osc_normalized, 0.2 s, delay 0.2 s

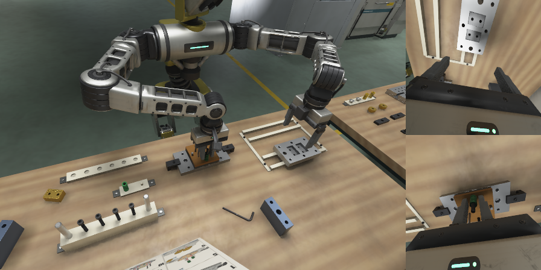R 408 -87 67, 0 0 -100, -2 -100 0, 25. L 500 200 158, 0 0 -100, 100 -3 0, 104. Base. Camera 813 -338 627, -62 35 -70, 42 90 8

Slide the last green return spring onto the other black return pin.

[0.001, -0.001, 0.054, 0.000, 0.000, 0.000, 0.46, 0.000, 0.000, 0.000, 0.000, 0.000, 0.000, -0.89, 0.000, 0.000, 0.000]
